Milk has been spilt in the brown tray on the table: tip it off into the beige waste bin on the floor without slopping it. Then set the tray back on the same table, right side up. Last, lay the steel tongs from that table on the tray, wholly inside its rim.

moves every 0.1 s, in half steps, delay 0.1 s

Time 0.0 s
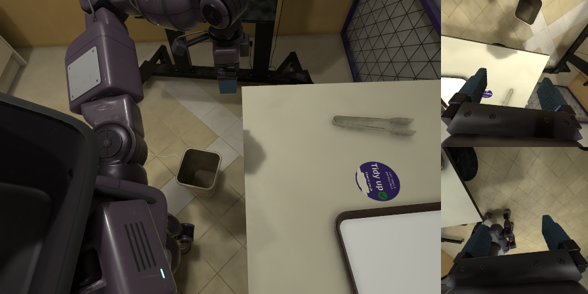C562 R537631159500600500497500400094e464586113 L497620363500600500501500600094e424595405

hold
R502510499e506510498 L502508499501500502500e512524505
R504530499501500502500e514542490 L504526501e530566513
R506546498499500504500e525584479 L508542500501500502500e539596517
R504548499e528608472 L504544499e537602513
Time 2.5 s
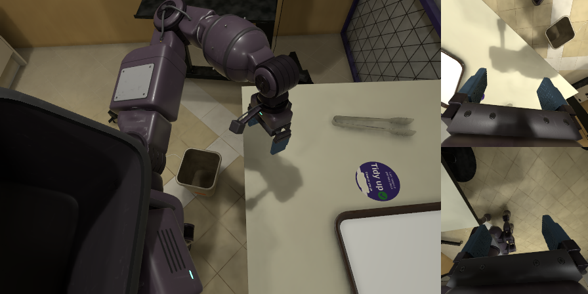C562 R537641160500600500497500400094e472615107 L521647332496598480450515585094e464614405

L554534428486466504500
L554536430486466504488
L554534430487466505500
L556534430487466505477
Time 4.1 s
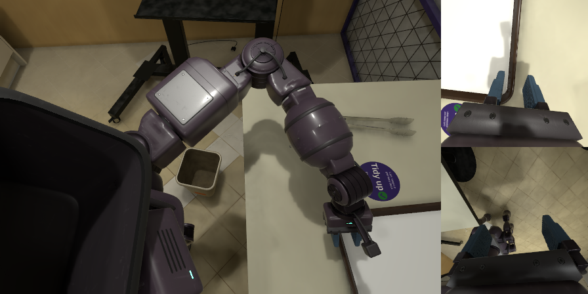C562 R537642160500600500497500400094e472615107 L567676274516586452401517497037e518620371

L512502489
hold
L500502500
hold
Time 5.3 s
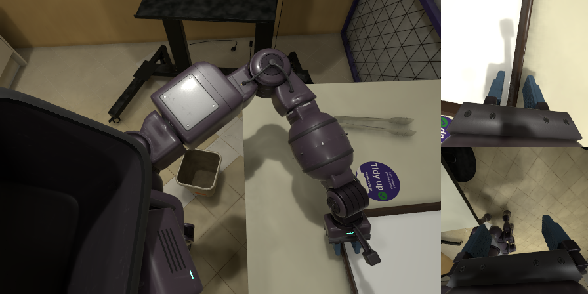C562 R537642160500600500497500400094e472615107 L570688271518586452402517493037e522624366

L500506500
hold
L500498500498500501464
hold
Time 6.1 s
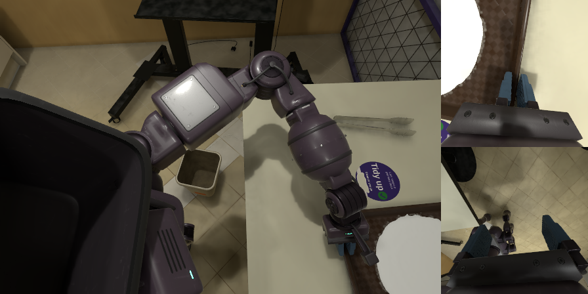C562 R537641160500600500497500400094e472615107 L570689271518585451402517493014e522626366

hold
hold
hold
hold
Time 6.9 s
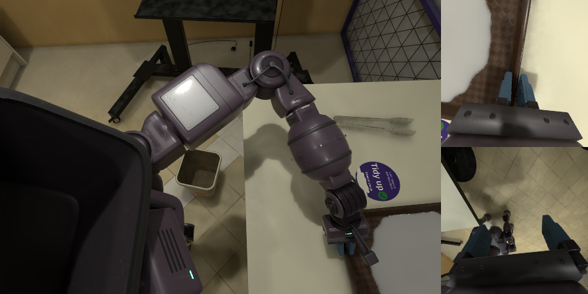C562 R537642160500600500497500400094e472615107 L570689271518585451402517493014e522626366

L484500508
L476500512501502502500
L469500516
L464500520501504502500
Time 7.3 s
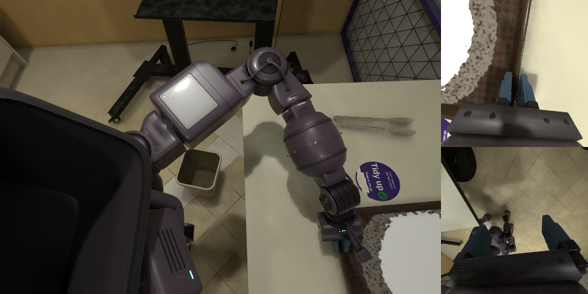C562 R537642160500600500497500400094e472615107 L566689273518585451402517494014e520625368

L457502526501506502500
L450502532501506502500
L445502535501506502500
L442502538501506502500
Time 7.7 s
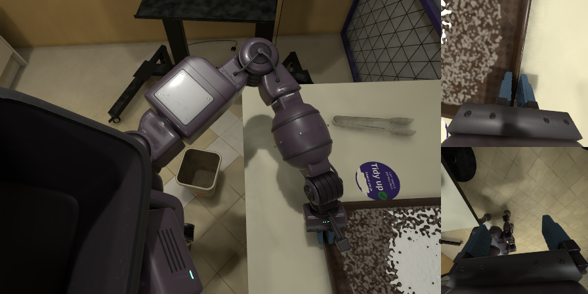C562 R537642159500600500497500400094e472615107 L557689279516585450402518498014e515623375

R500500500 L442502540501508502500e460498544
L443502542501508504500e457500542
L445502541501508504500
L445502543501508502500
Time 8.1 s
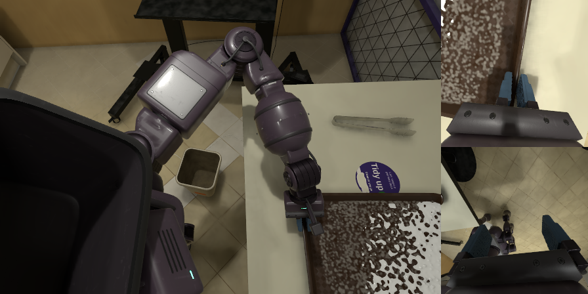C562 R537642159500600500497500400094e472615107 L544689287514585449402517503013e506622384

L448502545501508502500
L450502544501508502500
L450502546501508502500
L451502548501510502500
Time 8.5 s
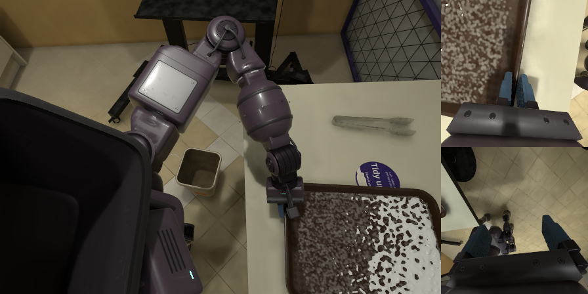C562 R537642159500600500497500400094e472615107 L533689297511585449402518509013e495620392

L455502549501510504500
L455502549501510504500
L457502550501510502500
L460502552501510502500
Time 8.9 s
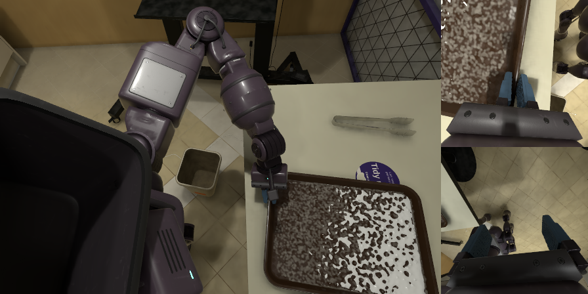C562 R537642159500600500497500400094e472615107 L523689307507585448403517516013e482618400

L462502553501510502500
L465502555502512501500
L465502555502512501500
L467502556501512504500
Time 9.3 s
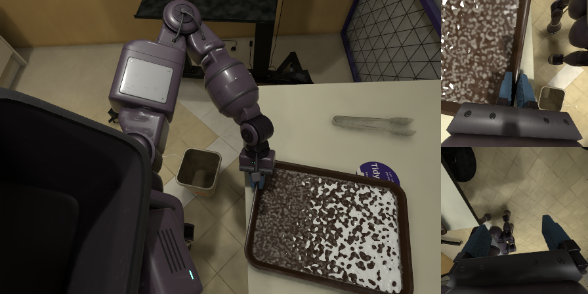C562 R537642159500600500497500400094e472615107 L515689318503585448405518524013e467616405

L470502558501512504500
L474502558501512502500
L474502560502512501500
L477502562502514501500
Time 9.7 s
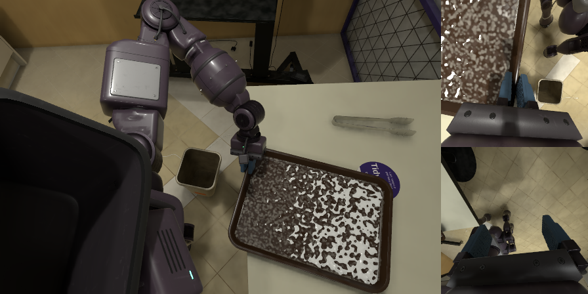C562 R537642159500600500497500400094e472615107 L508689331498585447407518533013e452614407

L481502561501514502500
L485502560501514502500
L488500563502514501500
L488502563502514501500
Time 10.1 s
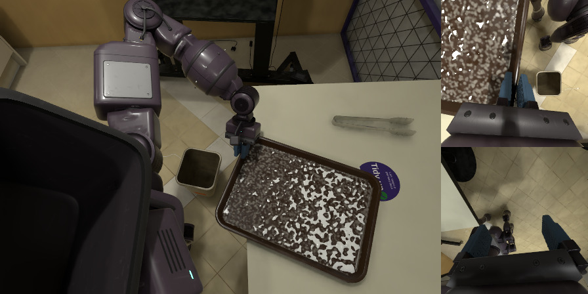C562 R537642159500600500497500400094e472615107 L504689344492585448411517542013e441614408

L491500562501514502500e477494498
L494500564502514501500e483494498
L498502565502514499500e487500499
L498502563502516499500e494502500
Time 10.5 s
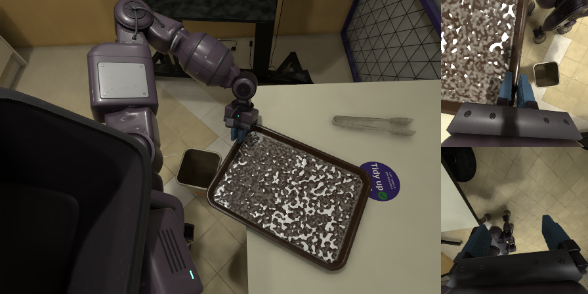C562 R537642159500600500497500400094e472615107 L502689357487585449416517551013e435614407

L500502562502516501500
L504502563502516501500
L506502563501516502500
L508502562501516502500
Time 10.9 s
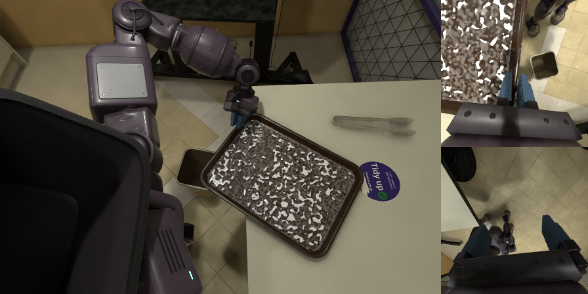C562 R537642159500600500497500400094e472615107 L502689371481585451423518561013e433614407

L510502562502516501500e521498501
L514502560502516501500e523496500
L516500560502518499500e527500501
L518502559502518499500
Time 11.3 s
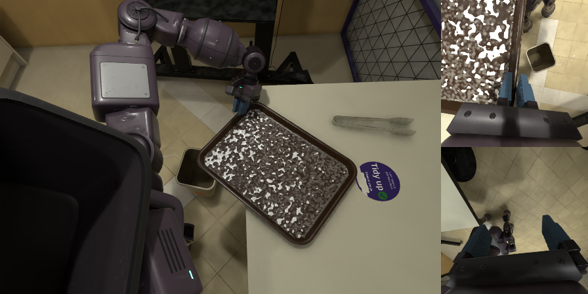C562 R537642159500600500497500400094e472615107 L504689384474585454431517570013e437615408

L519502557502518499500
L521502558502518501500
L525500557502518501500
L527502555502516499500
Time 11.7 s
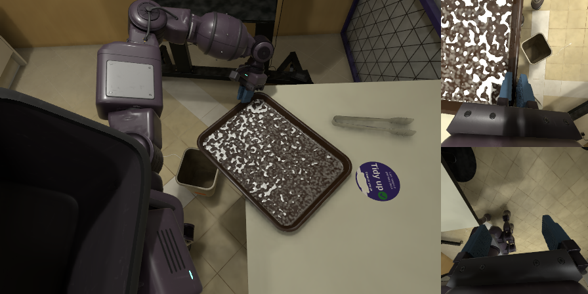C562 R537642159500600500497500400094e472615107 L508689397468585458441517579013e443616408

L528502553502518499500
L532502552502518501500
L534502551502518501500
L536502551502518499500
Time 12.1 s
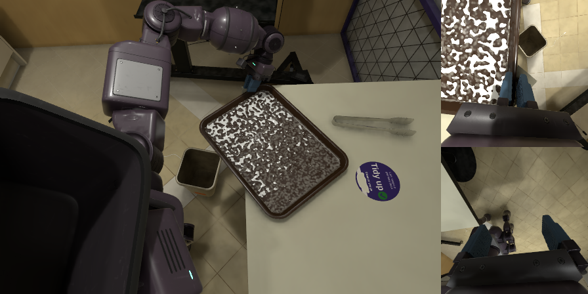C562 R537642159500600500497500400094e472615107 L515688409463585462452517586012e453617408

L538502550502518499500
L539502548502520499500
L541504545502520499500
L542504543502518499500
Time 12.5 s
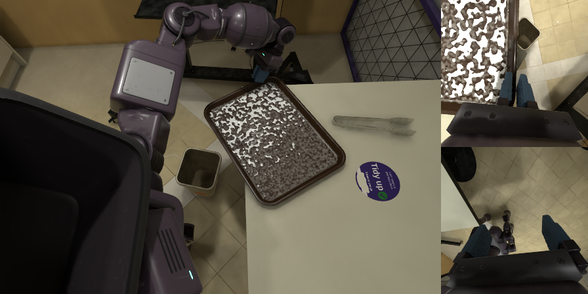C562 R537642159500600500497500400094e472615107 L523688419458585468465517592012e465618406

L544504540502518499500
L541504537500516500500
L535504530502514499500
L529506525502512499500
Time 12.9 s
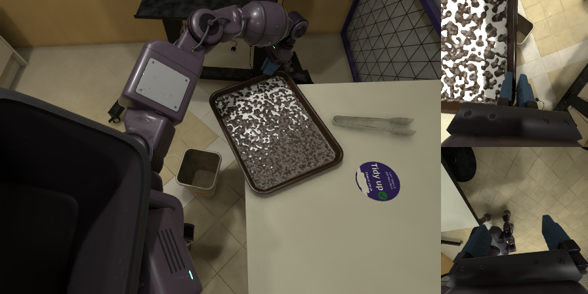C562 R537642159500600500497500400094e472615107 L531688428455585473477518596012e480619401

L526506520502510499500
L521506515502508501500
L515506511
L508506506502502499500
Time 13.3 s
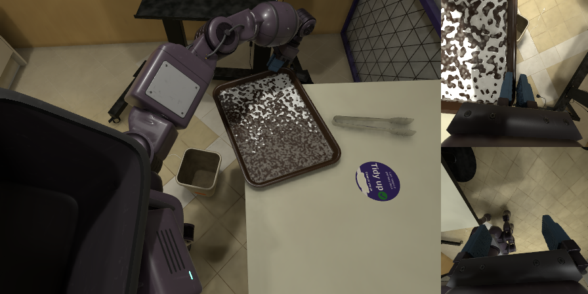C562 R537642159500600500497500400094e472615107 L536688432453585477484517597012e490622396

L505506503
hold
L500506500500500500500
hold
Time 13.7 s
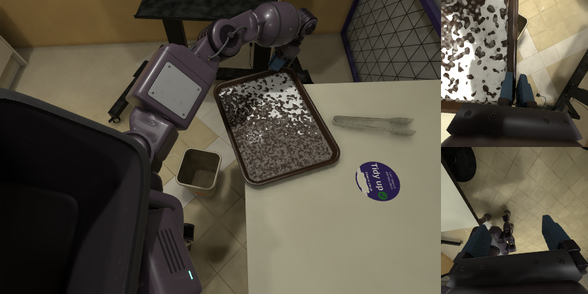C562 R537642159500600500497500400094e472615107 L537688432453585478485517597012e492622395

hold
hold
hold
hold
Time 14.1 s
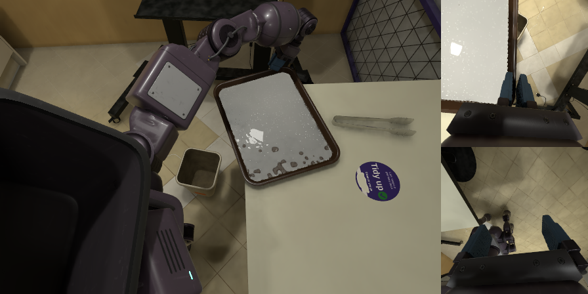C562 R537642159500600500497500400094e472615107 L537688432453586478485517597012e492622395

hold
hold
L500506500500500500527
hold
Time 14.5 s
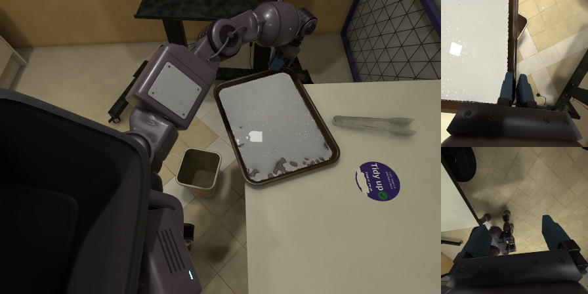C562 R537642159500600500497500400094e472615107 L537688432453586478485517597012e492622395

hold
hold
hold
hold
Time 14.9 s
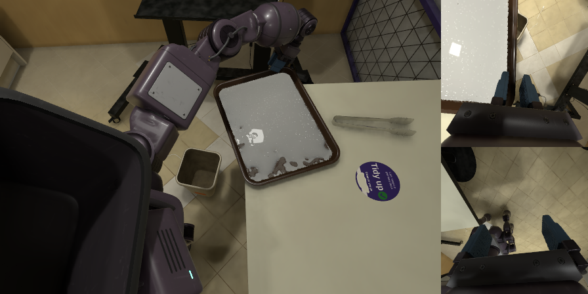C562 R537642160500600500497500400094e472615107 L537689432453586478485517597031e492622395

hold
hold
L498500499
L492492492502502499500
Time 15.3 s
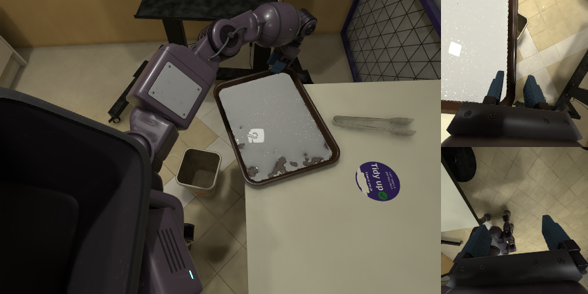C562 R537641160500600500497500400094e472615107 L537689432453586478485517597039e492622395

L482482486503502497510
L468472479507506494500
L456468472510510489528
L446466469512514484500e376492541
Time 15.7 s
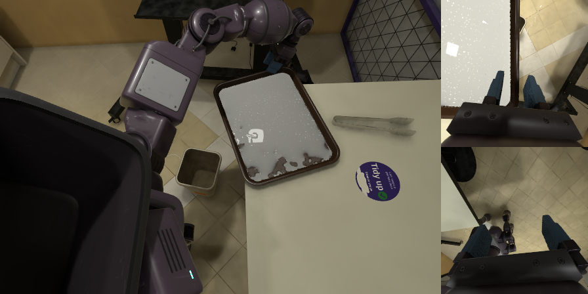C562 R537642159500600500497500400094e472615107 L532684428455588483489513598039e481619400

L436468469516518481500
L432472470520520480537
L433476472519520478500
L433480474519520478500
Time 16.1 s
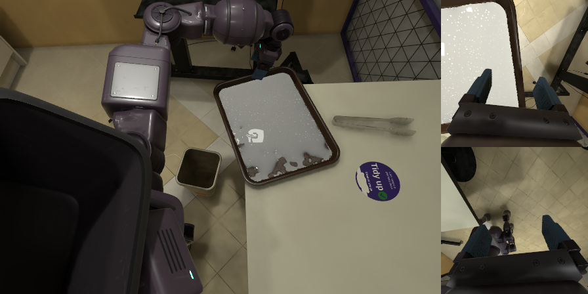C562 R537641159500600500497500400094e472615107 L519678421467595501504501600085e453618408

L434484478519522478500
L439488479519520478500e399502491
L445490481518518481500
L459492486515516486500
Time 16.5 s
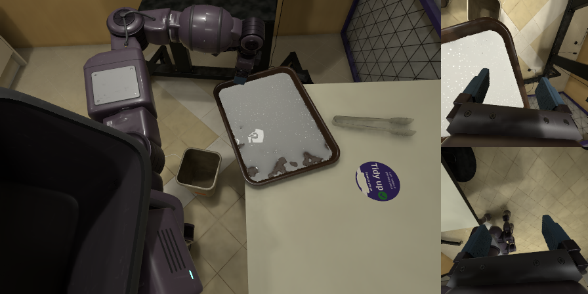C562 R537641159500600500497500400094e472615107 L505675416485597519518484597086e429620408

L475496490508510490500
L488500493503506495500
L495500497
L500500500500500500500
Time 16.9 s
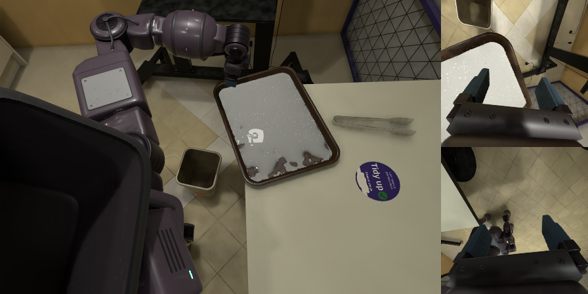C562 R537642159500600500497500400094e472615107 L500674414493596526523477594086e418621405

hold
hold
L498500501
hold
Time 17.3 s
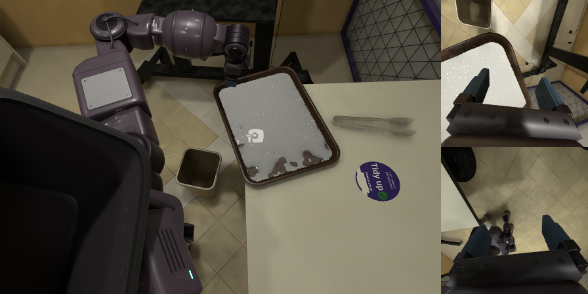C562 R537642159500600500497500400094e472615107 L500674414493596526523477594086e418621405

L500502500
R500502500e496490501 Le502494501
Re494482502
Re492476502
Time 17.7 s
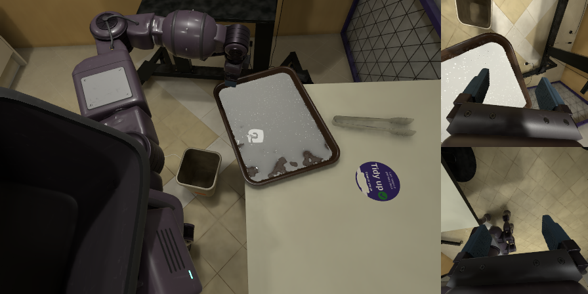C562 R537642159500600500497500400094e471614107 L500674414493596525523477594086e417620405

Re493474504
R502502499e491468504
Re489462507 Le503488503
R501500502e488454509 Le503486503
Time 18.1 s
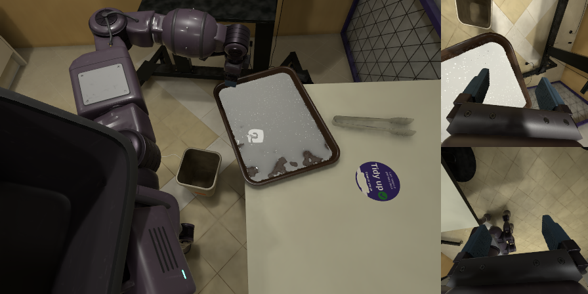C562 R537642159500600500497500400094e469608107 L500674414493596525523477594086e418618406

R501502502e487446512 Le503486503
Re488438516 L500502500e505484505
Re488434518 Le505482505
Re489430521 Le505482505
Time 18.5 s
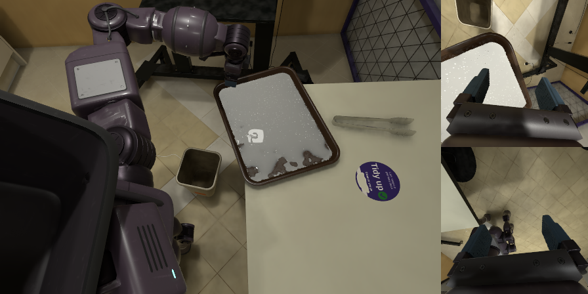C562 R538642159500600500497500400094e467597110 L500674414493596525523477594086e418615407

R501502502e492430525 Le505480505
R502502501501500502500e496434526 Le505480505
Re498438525 Le507478504
R501500502e498440525 Le507478504
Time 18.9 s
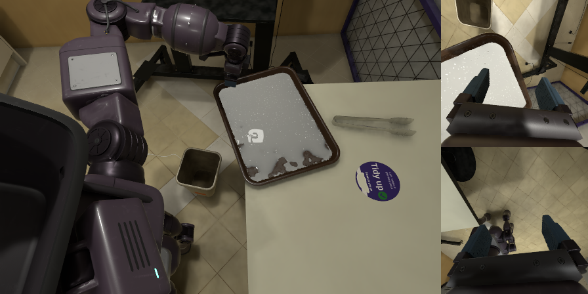C562 R537642159499600500497500400094e465581115 L500674414493596525523477594086e419611408

R501502502e501444527 Le507476504
Re503450526 Le507476504
Re502454524 Le509476504
Re504458524 Le509476502
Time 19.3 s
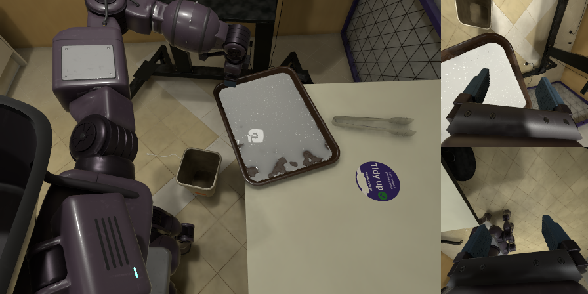C562 R537642159499600500497500400094e465569121 L500674414493596525523477594086e421605409

R501500502e504462522 Le509474502
R501500502e506466521 Le509476502
Re505468519 L500498500e509476502
Re505472517 L500498500e509478502
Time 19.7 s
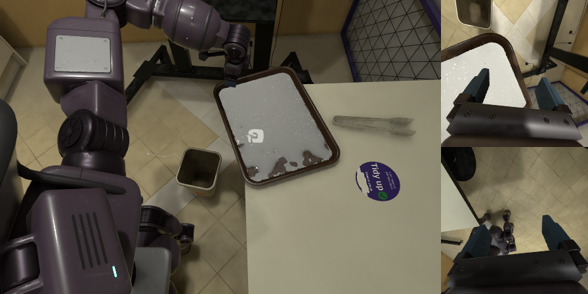C562 R537642159499600500497500400094e466560126 L500674414493596525523477594086e422600409

Re504476515 Le508478500
Re504482514 Le508480500
R501500502502500499500e503486510 Le506484500
Re502488508 L500496500
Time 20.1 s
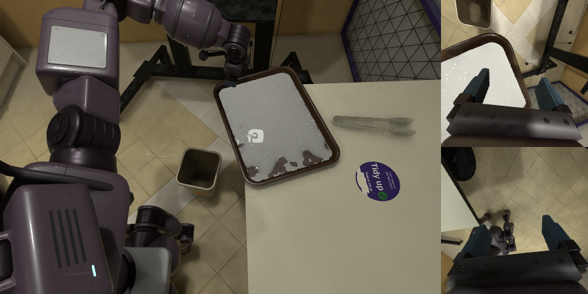C562 R537642159499600500497500400094e468555130 L500674414493596525523477594086e424595409

hold
Re502492506 Le504490499
hold
hold
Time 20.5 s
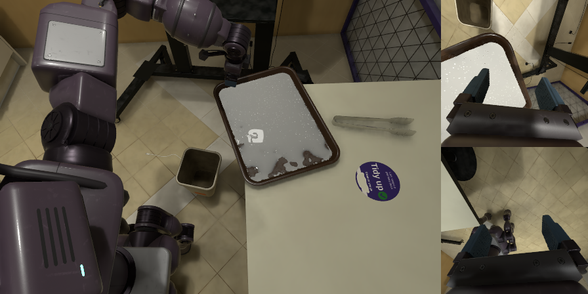C562 R538642159499600501497500400094e468553131 L500674414493596525523477594086e425593409

hold
hold
hold
hold
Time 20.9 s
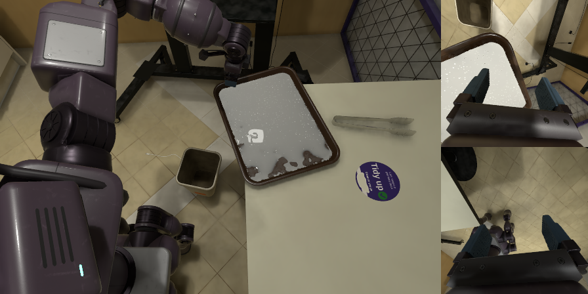C562 R537642160499600501497501400094e468553131 L500674414493596525523477594086e425592409

L493498498503502497500
L488498493507506494500
L476498488510510489500
L469496483514514484500
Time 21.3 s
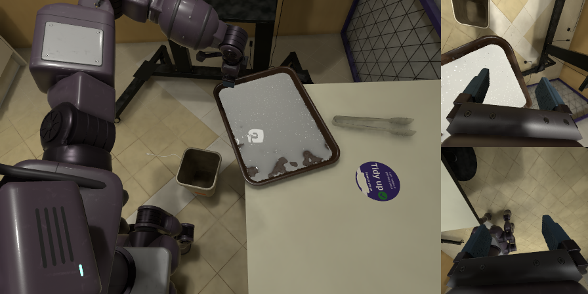C562 R537642160499600501497501400094e468553131 L498673413497596529525473593086e423593409

L464498480518518481500
L465498476519520478500
L466502474519520478500
L472502470519522478500e444506490
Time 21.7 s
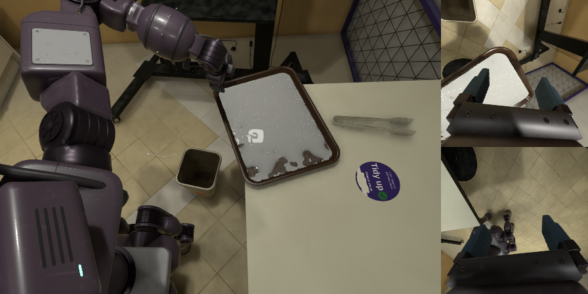C562 R537642159499600501497501400094e468553131 L491673408516590540532457584086e408597408

L475504469519522478500e449510488
L478506471521520478500e451518488
L480510470521520478500
L486510469519522478500
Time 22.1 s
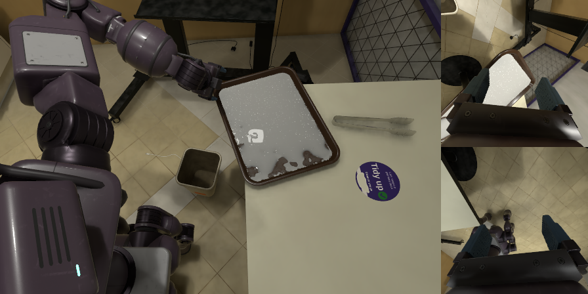C562 R537642160500600501497501400094e468552132 L485674402536579550536439570086e396599406

L488508468519522478500
L489510468521520478500
L493514465521520476500
L497514464519522478500
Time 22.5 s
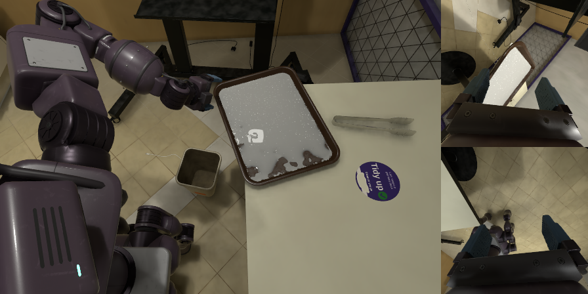C562 R537642159500600501497501400094e468552131 L483677394557563553535424554086e387607402

L497514464519522478500
L499516463521520478500
L501518465521520478500
L505516464519522478500e467556467
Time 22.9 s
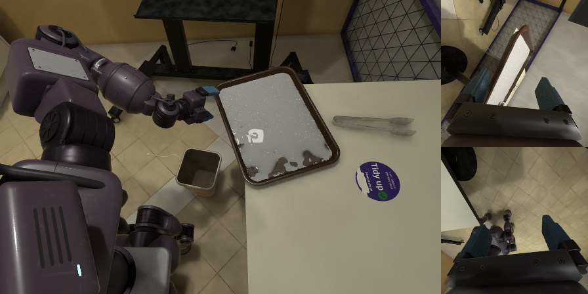C562 R537642159500600501497501400094e468552131 L482680386574545551528411537086e378620397

L507516463519522478500e472556466
L509516463521522476500e478558464
L514518465521522476500e483558465
L518516466519520478500
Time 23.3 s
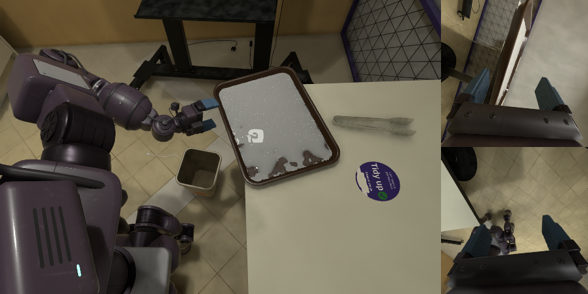C562 R537642160500600501497501400094e468552131 L484684377587523543517403519086e372633389

L527514470520520480500
L537514476518520481500
L550512485514516484500
L554508494510510489500
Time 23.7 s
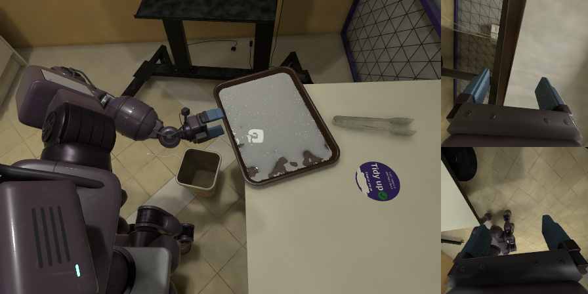C562 R537642160500600501497501400094e468552132 L491687371595505532504400504086e373645384

L546504502505506495500
L531500506
L516498504
hold
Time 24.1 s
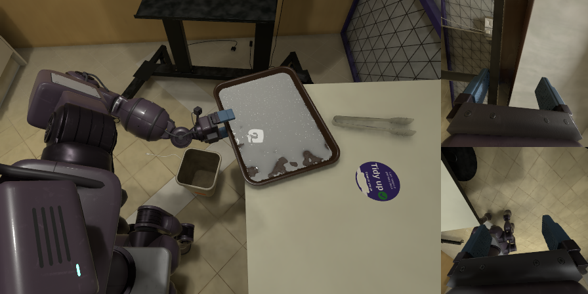C562 R537642160500600501497501400094e468552132 L500688372596500528500400500086e381652385

L500500500
hold
hold
hold
